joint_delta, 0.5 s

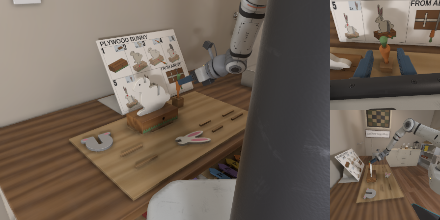R joints 6 60 85 98 47 42, 791 86 130, 55 67 -50, 77 -64 0, 43. Torso joints 582. Camera -153 210 473, 89 -4 -45, -4 -100 1

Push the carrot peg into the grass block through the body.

R481530460506488512500
